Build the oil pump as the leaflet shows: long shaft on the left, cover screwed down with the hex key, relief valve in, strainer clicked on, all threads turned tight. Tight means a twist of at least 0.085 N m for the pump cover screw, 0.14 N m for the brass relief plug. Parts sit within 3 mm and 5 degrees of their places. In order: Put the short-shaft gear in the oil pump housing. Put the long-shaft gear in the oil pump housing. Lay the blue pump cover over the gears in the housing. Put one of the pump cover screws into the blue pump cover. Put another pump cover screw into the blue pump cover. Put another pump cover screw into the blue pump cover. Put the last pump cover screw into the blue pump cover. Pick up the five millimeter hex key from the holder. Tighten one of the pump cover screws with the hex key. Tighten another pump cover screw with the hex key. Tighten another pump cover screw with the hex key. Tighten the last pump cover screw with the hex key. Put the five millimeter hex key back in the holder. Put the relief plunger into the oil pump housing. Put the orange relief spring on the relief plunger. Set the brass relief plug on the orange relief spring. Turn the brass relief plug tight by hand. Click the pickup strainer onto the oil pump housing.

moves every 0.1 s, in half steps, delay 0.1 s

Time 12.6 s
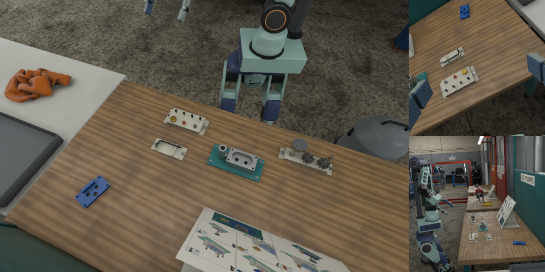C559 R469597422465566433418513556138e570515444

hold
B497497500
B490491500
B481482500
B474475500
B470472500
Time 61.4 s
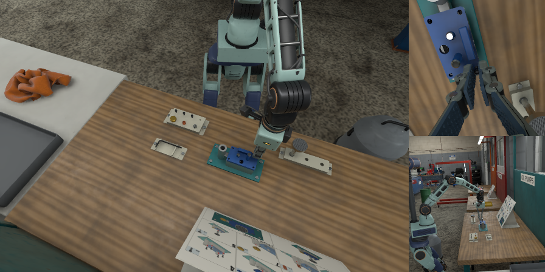C559 R546654322500600504538496592008e540542396

R500510500
R500512500
R500512500
R500508500
R500500500
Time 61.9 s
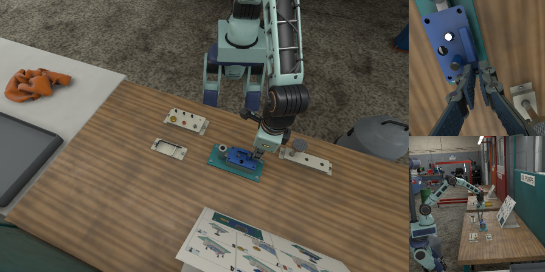C559 R546656322500600504538496592008e540543395

hold
hold
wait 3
R500500500500500500510
R500500500500500500507
hold
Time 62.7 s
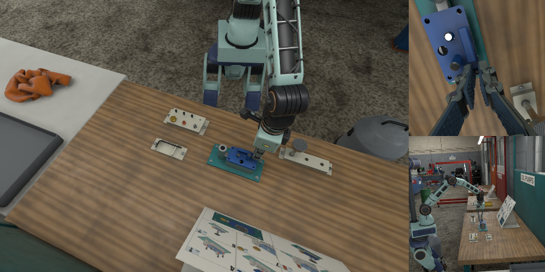C559 R546656322500600504538496592009e540543396

hold
R499490502
R500468506
R499456525
R493466558500502500500
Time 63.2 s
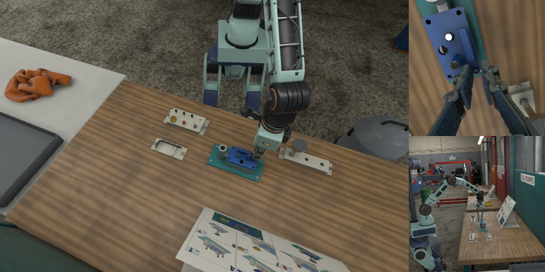C559 R546653323500600504538496592015e540541397

R473484578499506502503
R439494578499514502500
R413502568500520500505
R402504563500522500500
R403504561499522502503
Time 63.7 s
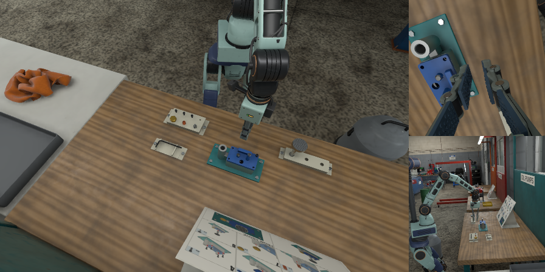C559 R532648343500600502549498587021e535528415

R403504561499522502500
R400506562499522502500
R400506562499524502500
R405504560499522502505
R405504562499522502500
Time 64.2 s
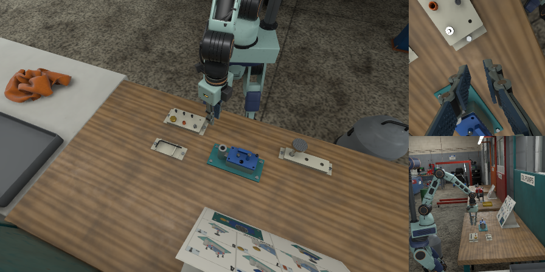C559 R508650358500600501565500576024e530525423

R408504556499520502500
R423504548499518502500
R439504538499514502503
R452502530500512500500
R469502520502508501500
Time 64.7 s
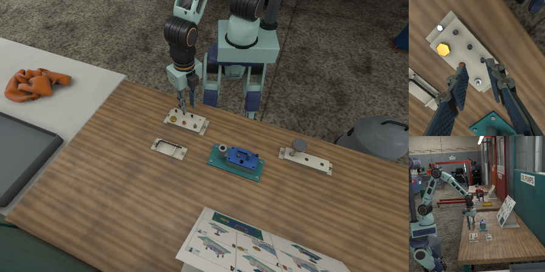C559 R486651373499600500577501564032e524524428

R485502510
hold
hold
hold
R502520501498500499489
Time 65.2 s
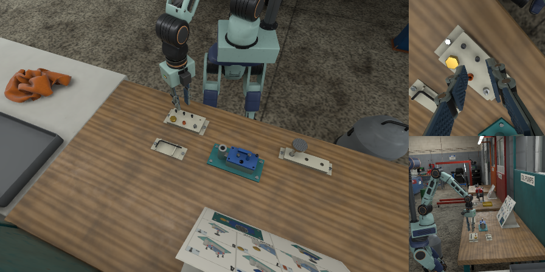C559 R482651376499600500579501561032e523524429

R502540501498500501485
R501550502
R500550500
R500542500
R500530500
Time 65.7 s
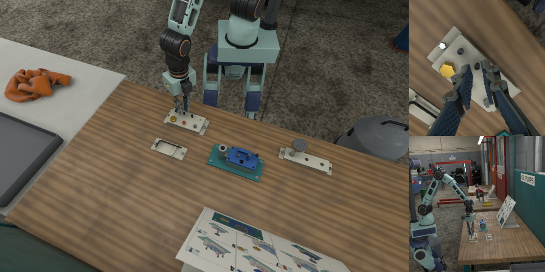C559 R482662376498600500579501561017e519527424

R502516501
R500504500
hold
R500498500500500500483
R500500500
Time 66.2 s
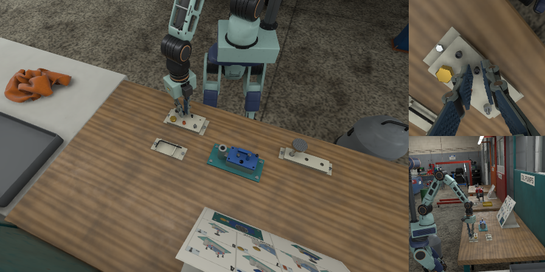C559 R482665376498600499579502561017e518529422

hold
hold
hold
hold
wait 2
R500484500
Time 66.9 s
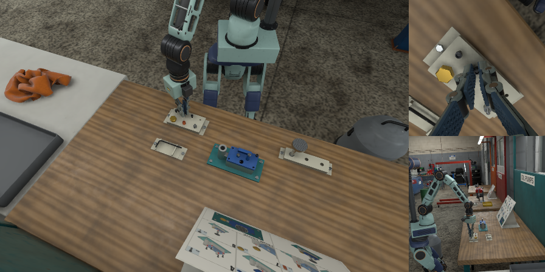C559 R482665376498600499579502561008e518529422

R500466500
R500456500
R503450497
R513438485501496498500
R523428471501492498500
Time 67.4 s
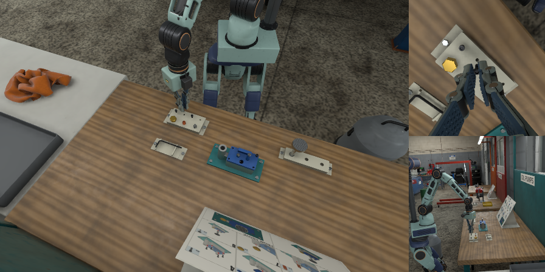C559 R482654375498600499579502561008e521525427

R534430454500490500500
R545438438502486501500
R558464425502482501500
R565488415500480500500
R566500411500480500500
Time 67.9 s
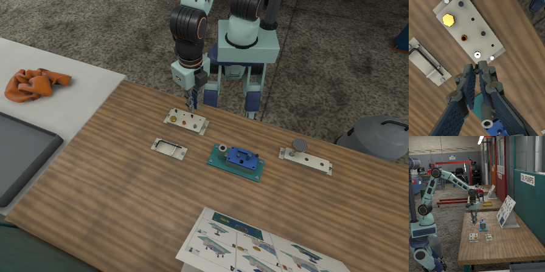C559 R496639357498600500569502572008e528524425

R569502408500480500500
R568502410500480500500
R568502410498480499500
R563504414498480499500
R561510420498480499500
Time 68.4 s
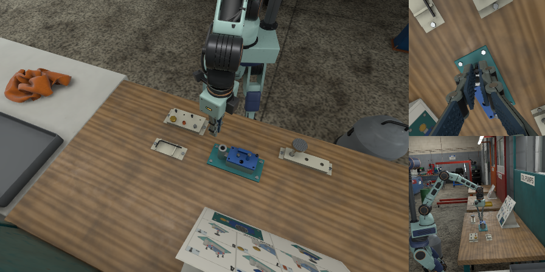C559 R514639332498600500554501584008e530533410

R551524432498484499500
R539536447498488499500
R521542473
R509538490
R501522498
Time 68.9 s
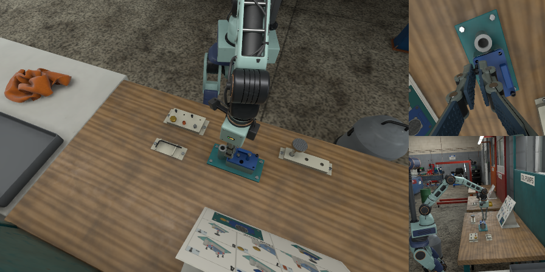C559 R523648320498600500546501589008e531541399

hold
hold
hold
hold
R499504502
R501508502
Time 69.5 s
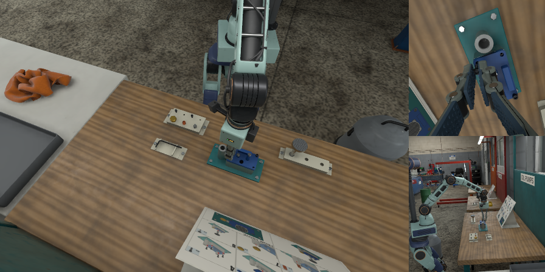C559 R523649320498600499546501589008e531541399

R499512502
R499512502
R499512502
R500510500
R500512500
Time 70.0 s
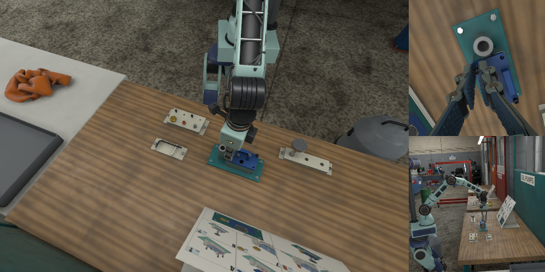C559 R523652321498600500546501589008e531542398

R500512500
R500512500
R500510500
R500510500
R500510500
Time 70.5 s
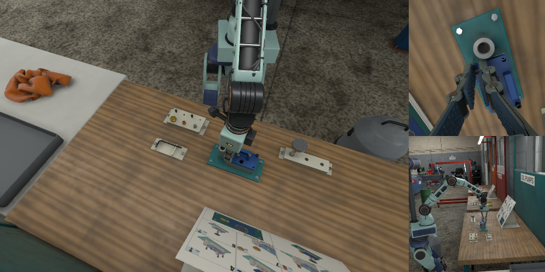C559 R523656320498600499546502589008e531543397

hold
R500504500
hold
hold
R500500500
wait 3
R500500500500500500510
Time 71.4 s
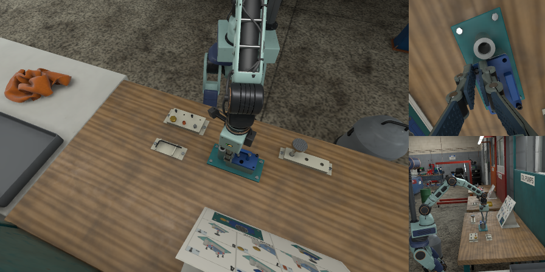C559 R523656320498600499546502589008e531543397

R500500500500500500508
hold
R500502500
R499492502
R497470503
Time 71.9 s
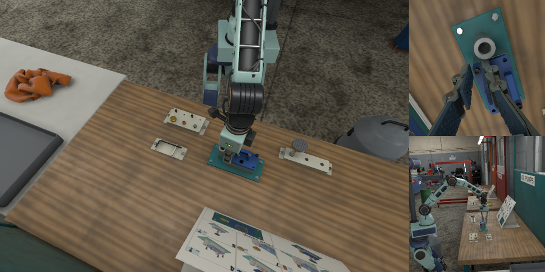C559 R523655321498600500546501589016e531543397

R487450515500502500500
R465448542500508500503
R443460565500514500505
R428478583500518500500
R421492589501520498500
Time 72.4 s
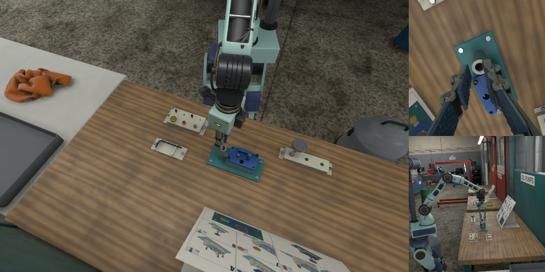C559 R514645331498600499553502585021e529535406

R420498593502520499500
R421500591502520501505
R423500590500520500500
R423500592500520500503
R421500591502520501500
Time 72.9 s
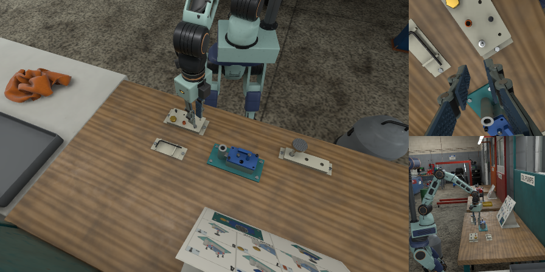C559 R492644357499600499568502573028e525527422

R425506586502518501500
R439518572502516499500
R452528557502512501503
R465530540500508500500
R478524527500506500500
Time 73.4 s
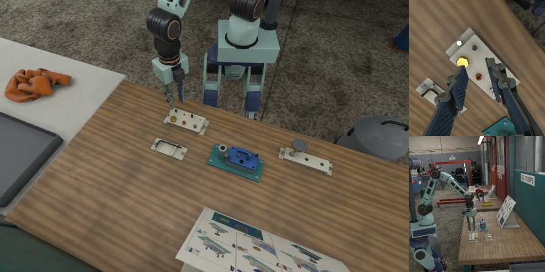C559 R476649377499600499578501563032e521524430

R488512513
hold
hold
hold
hold
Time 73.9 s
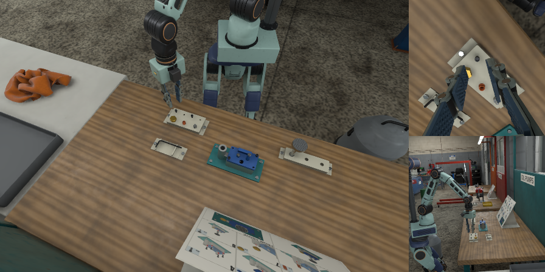C559 R474651379499600499579501561032e519525430

R500520500502500501489
R500540500502502501485
R502552501
R499550502
R499540502
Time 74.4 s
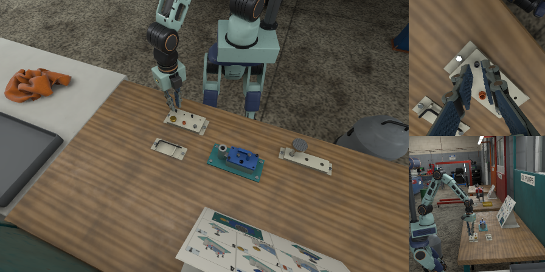C559 R474660379499600500579501561017e516528426

R500530500
R500514500
R500504500
hold
R500500500500500500483
hold
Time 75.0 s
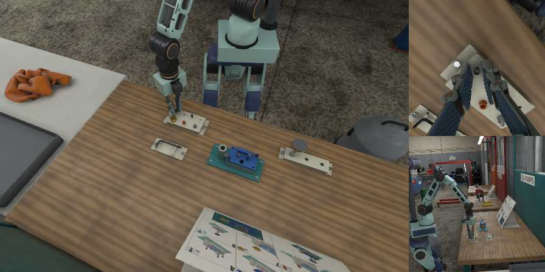C559 R473665379499600500579501561017e513530423

hold
hold
hold
hold
hold
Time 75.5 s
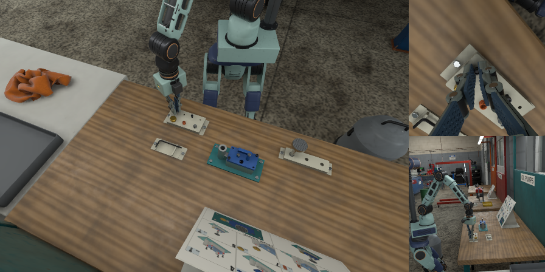C559 R473665379499600500579501561008e513530423

hold
R500484500
R502466499
R506454495500498500500
R514454487500496500500
R537466467500490500500
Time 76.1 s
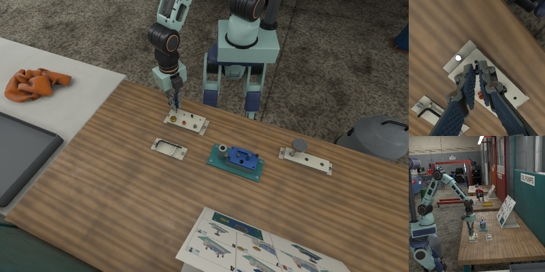C559 R474657379499600500579501561008e516528426

R560480445500482500500
R577486431502478501500
R583484424502476501500
R585482423500476500500
R587484424501476498500
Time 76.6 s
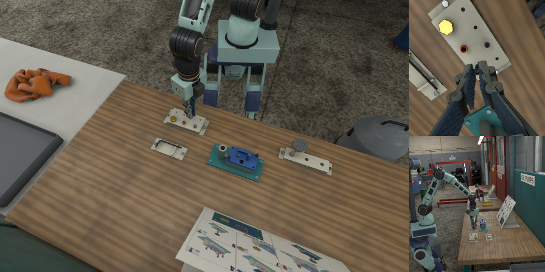C559 R492651362498600501566501575008e523526423

R587484424501476498500
R587484424501476498500
R585484425498476499500
R583484424498478499500
R572488434500480500500
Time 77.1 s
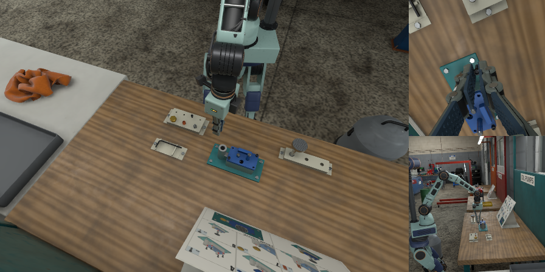C559 R516647340498600501548500588008e529530414

R560494447500482500500
R537514467
R514530487499496498500
R501522498
R500508500
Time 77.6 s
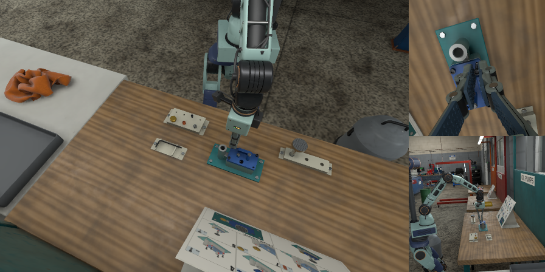C559 R527650331498600501538500592008e532535405

hold
R500500500
hold
R499502502
R500504500
R500508500
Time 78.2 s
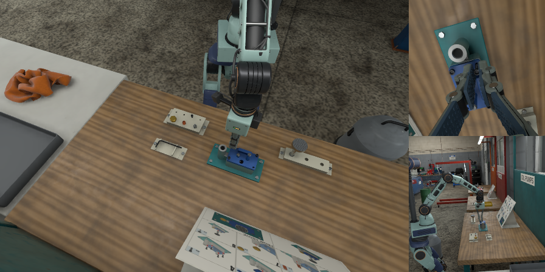C559 R527650331499600501538500592008e532536405

R500510500
R500512500
R498512499
R498512501
R499512502
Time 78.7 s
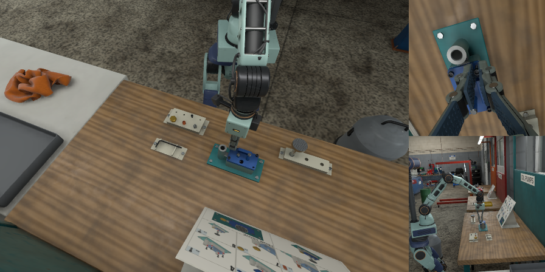C559 R527653331498600501538500592008e532537404

R500512500
R500512500
R500510500
R500510500499500502500
hold
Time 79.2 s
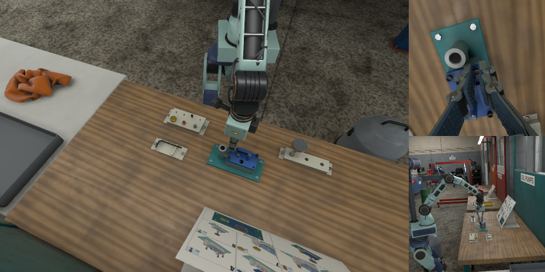C559 R527656331498600501538500592008e532537403

hold
R501502498500500500500
hold
hold
hold
R500500500
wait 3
R500500500500500500510
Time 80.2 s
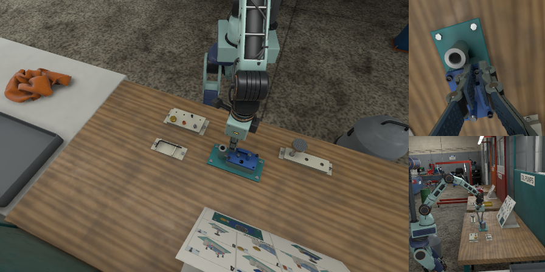C559 R527656331498600500538501592008e532537403

R500500500500500500508
hold
hold
hold
R498486499
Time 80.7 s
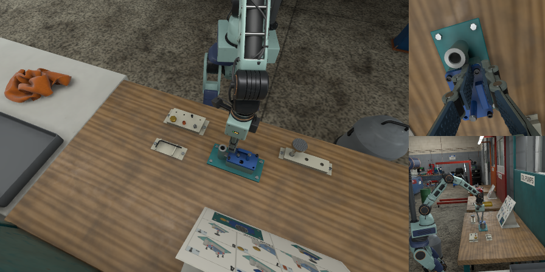C559 R527656331498600500538501593016e532537403

R495464503502500501500
R482448520502496501503
R462448545500490500506
R446464563501484498500
R437484573501482498503
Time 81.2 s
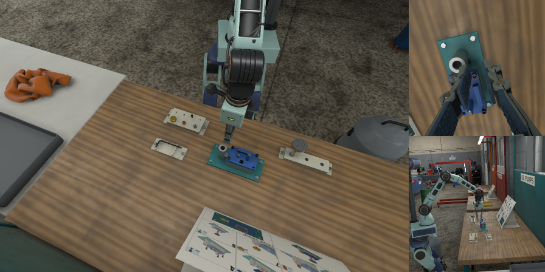C559 R521645337498600500533501594022e531532410

R432498574500482500500
R432500574500482500503
R432500576500482500500
R431500578500482500503
R437506573502482501500
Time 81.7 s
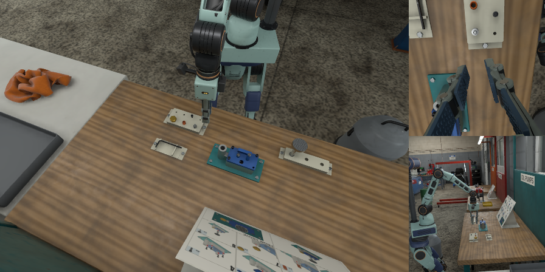C559 R501644360499600499515501599031e526524428

R443520565502484501500
R457530548500488500500
R469532533500492500500
R484522518
R494510507
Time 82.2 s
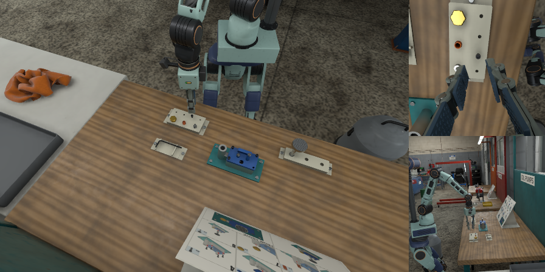C559 R490651372499600499504501600031e521524431

R499502502501500502500
hold
R500498500500500500490
R498512499
R498532499500500500486
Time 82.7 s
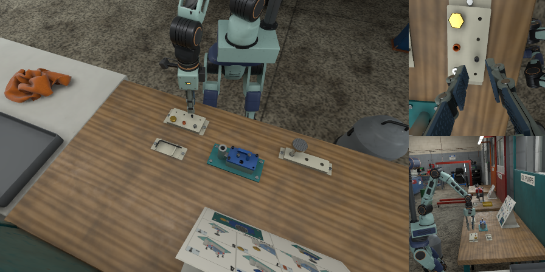C559 R490651373499600499504501600027e522524431

R500546500
R500548500
R500542500
R498534499
R500520500
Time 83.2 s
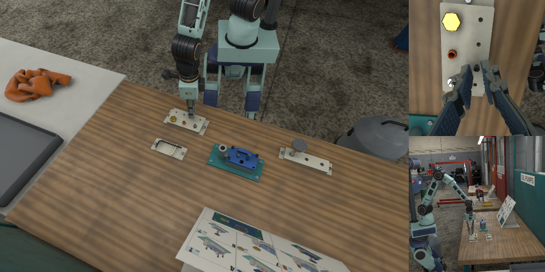C559 R490664372499600500504500600017e516528424

R499508502
hold
R500500500500500500483
hold
hold
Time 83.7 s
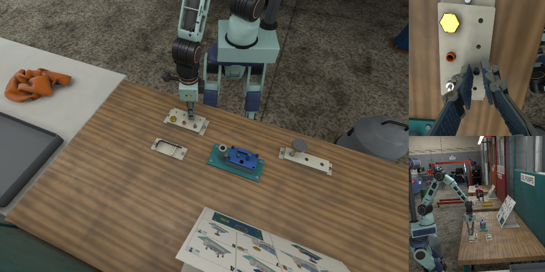C559 R490665373499600500504500600013e516529424

hold
hold
hold
R500482500
R500464500
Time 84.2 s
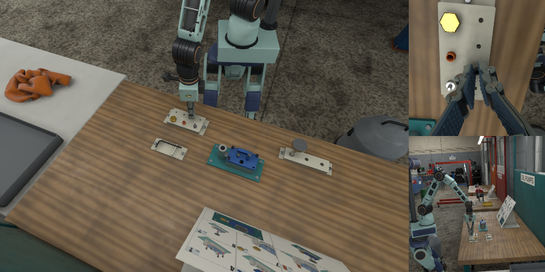C559 R490664373499600500504500600008e516529424

R503450497
R506444487
R512434466502504501500
R523428442502508499500
R538434421502510499500
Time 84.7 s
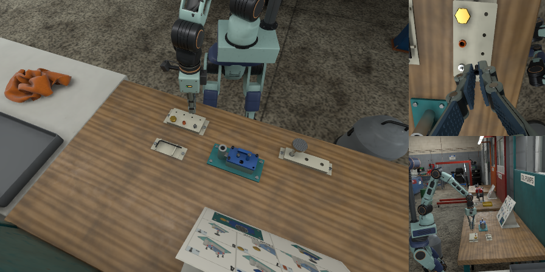C559 R492649368498600500506500600008e521524429

R549450410502512499500
R562472404500516500500
R569492401500518500500
R574502403500518500500
R576502404501518498500
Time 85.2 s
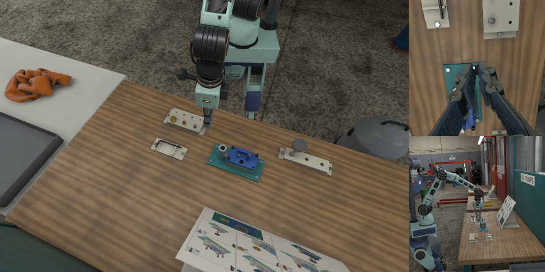C559 R507639342498600502520499598008e525528419

R581502409499518498500
R586502413498520499500
R589502418500520500500
R589506426500520500500
R580522449500518500500
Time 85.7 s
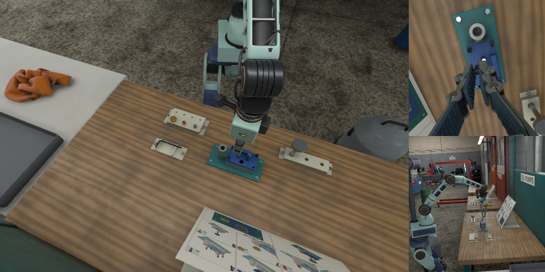C559 R530640318499600503538498593008e532540400

R569536472499514498500
R541544489499508498500
R516542496
R504526499
R500508500
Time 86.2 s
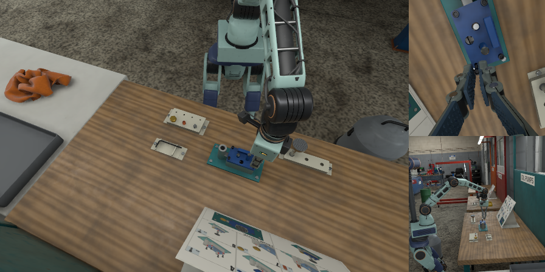C559 R542650312500600503546497589008e538548392

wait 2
R500500500
hold
R501502498
R501508498
R500512500
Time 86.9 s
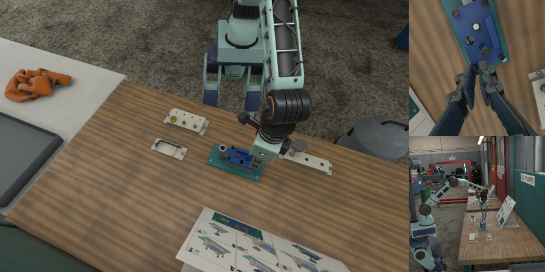C559 R542650312500600503546498589008e538548391

R499512502
R500510500
R500512500
R500512500
R500510500
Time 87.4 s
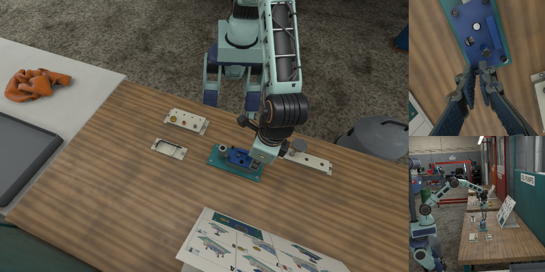C559 R542653312500600503546498589008e538549391

R500510500
R500512500
R500510500
R500500500
hold
